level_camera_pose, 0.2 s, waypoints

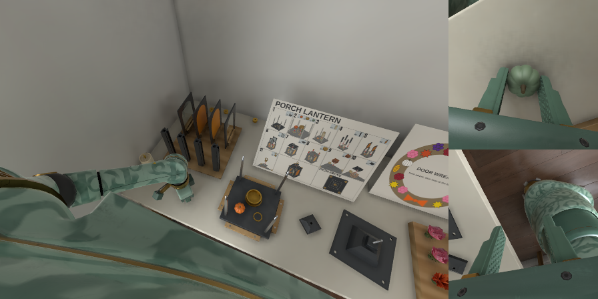R 325 595 -109, 1 100 1, -51 1 -86, 48. L -153 733 292, 0 100 0, -49 0 87, 38. Base. Head 24 55. Camera 754, 0 82 57, 100 0 0
R581649223501600501449501414048 L462683323500600500451500587038 B500500500 E500500

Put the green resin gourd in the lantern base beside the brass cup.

L462681323500600500451500587024 E500499
